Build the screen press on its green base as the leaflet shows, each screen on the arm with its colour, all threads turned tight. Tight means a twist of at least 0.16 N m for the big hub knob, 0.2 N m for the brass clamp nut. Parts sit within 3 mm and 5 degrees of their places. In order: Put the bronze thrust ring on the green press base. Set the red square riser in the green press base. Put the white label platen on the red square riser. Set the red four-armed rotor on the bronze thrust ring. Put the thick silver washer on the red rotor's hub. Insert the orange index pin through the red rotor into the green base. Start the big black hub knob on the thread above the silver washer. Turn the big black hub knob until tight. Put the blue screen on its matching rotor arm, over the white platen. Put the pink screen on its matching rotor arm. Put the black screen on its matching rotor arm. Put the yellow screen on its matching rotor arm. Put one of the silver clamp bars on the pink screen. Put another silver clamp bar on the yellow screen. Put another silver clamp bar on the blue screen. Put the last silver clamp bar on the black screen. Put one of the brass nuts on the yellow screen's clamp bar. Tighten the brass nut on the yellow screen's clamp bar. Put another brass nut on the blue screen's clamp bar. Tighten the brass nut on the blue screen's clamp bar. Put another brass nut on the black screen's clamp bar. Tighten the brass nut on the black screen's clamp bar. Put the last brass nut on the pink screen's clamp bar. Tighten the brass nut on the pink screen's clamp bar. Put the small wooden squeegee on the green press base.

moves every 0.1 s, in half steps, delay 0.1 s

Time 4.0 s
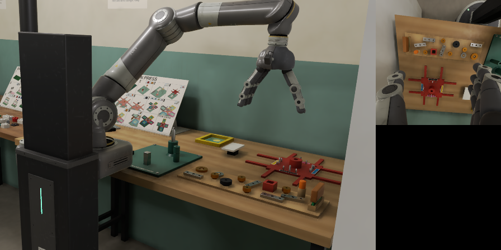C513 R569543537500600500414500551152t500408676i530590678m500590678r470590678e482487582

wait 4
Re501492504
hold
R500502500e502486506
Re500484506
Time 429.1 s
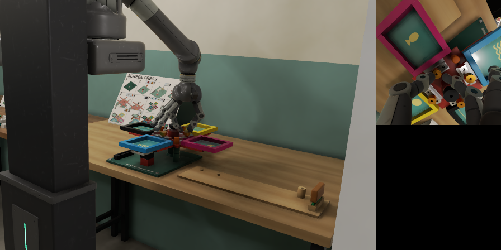C513 R503580598500600500404500474019t500479675i530619662m500521678r470623659e430445587

Rm500501500
Rt500498501
R502498499500488500500t500498500m500503500
R504492499500448500500t500499500
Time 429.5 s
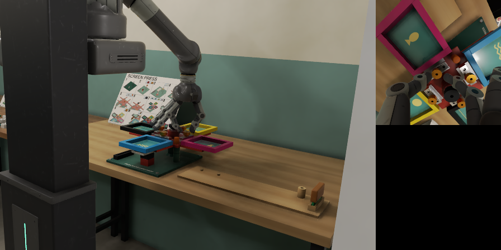C513 R503581599500600500404500472027t500472676i530623659m500523678r470625657e430445588

R502488499500412500500m500503500
R502492499500400500500
R502496499500398500500
R502498499500394500500
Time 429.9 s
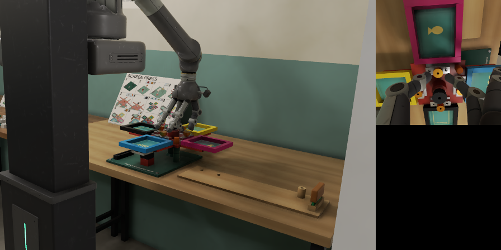C513 R503579598501600500440500420031t500472676i530623659m500526678r470625657e436439586

R502500499501392502500
R502500499501390502500
R502500501500390500500
R500500500500392500500
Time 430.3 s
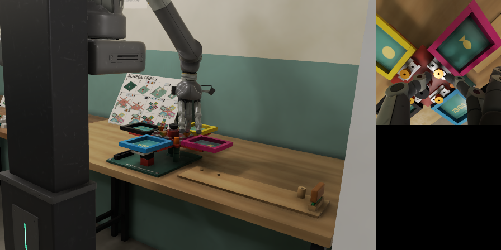C513 R504579598500600500521500402031t500472676i530623659m500526678r470625657e447431582

R500500500500392500500
R502498499500392500500
R502498501500392500500
R498500501500392500500
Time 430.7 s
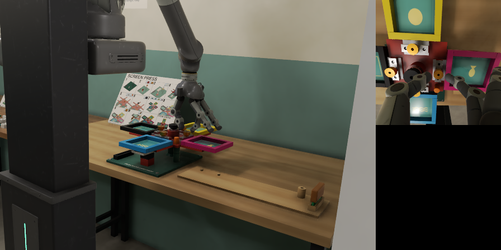C513 R504579598500600500587500451031t500472676i530623659m500526678r470625657e458425578

R499500502500392500500
R500500500499392502500
R500500500499392502500
R500500500500392500500
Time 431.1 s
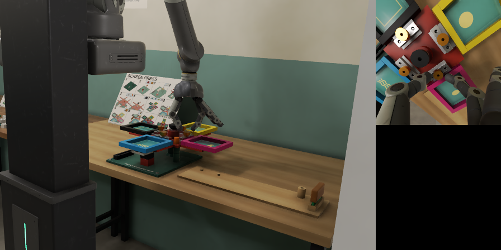C513 R504579599500600500594500533031t500472676i530623659m500526678r470625657e468421573

R500500500500392500500
R498500501500392500500e532496482
R500500500500398500500
R500514500
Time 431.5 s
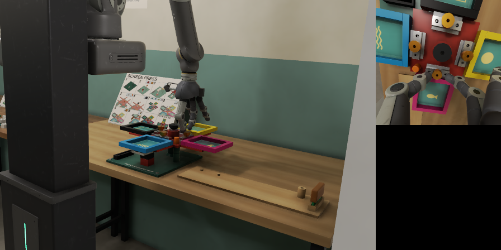C513 R504579599500600500538500592031t500472676i530623659m500526678r470625657e476420569

R500528500501500502500t500504500m500497500
R500524500501516502500t500506500m500495500
Rt500502500m500495500
Rt500500499m500495500
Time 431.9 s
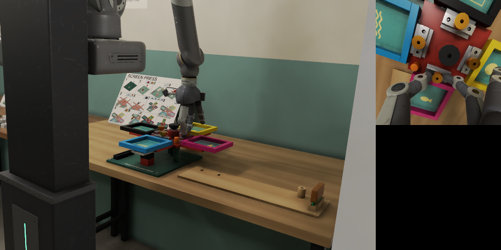C513 R504583599500600500531500595026t500474676i530623659m500523678r470625657e480423569

Rm500495500
Rm500495500
Rt500505499m500495498
Rt500516495i500499501m500481491r500497503
